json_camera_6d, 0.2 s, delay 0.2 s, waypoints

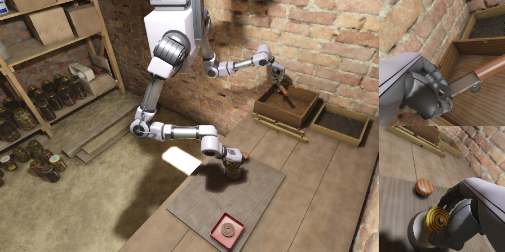R 216 189 1128, 16 72 68, 96 -28 7, 47, tips 15 16 125, 23 77 126, 5 77 125, -12 43 55, -28 40 50. L 560 -292 1461, 9 78 61, -99 16 -6, 22, tips 16 -28 124, 22 -65 124, 5 -65 124, -12 -43 56, -28 -40 51. Base. Camera 982, -8 -74 -66
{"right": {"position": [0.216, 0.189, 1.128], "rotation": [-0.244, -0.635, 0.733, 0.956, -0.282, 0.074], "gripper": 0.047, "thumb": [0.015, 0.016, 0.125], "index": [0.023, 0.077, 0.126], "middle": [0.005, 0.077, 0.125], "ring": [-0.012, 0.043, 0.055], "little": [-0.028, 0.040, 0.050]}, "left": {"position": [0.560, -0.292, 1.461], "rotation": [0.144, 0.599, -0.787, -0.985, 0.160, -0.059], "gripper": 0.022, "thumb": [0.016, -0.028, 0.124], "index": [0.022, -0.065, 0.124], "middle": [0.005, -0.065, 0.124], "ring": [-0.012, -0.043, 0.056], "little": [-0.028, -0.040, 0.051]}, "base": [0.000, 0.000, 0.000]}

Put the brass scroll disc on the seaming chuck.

{"right": {"position": [0.216, 0.191, 1.130], "rotation": [-0.240, -0.637, 0.732, 0.958, -0.277, 0.073], "gripper": 0.033, "thumb": [0.018, 0.048, 0.116], "index": [0.022, 0.060, 0.122], "middle": [0.005, 0.061, 0.121], "ring": [-0.012, 0.043, 0.055], "little": [-0.027, 0.039, 0.051]}, "left": {"position": [0.560, -0.293, 1.461], "rotation": [0.144, 0.598, -0.788, -0.985, 0.160, -0.059], "gripper": 0.008, "thumb": [0.020, -0.057, 0.113], "index": [0.021, -0.050, 0.119], "middle": [0.005, -0.053, 0.119], "ring": [-0.012, -0.042, 0.056], "little": [-0.028, -0.041, 0.051]}, "base": [0.000, 0.000, 0.000]}
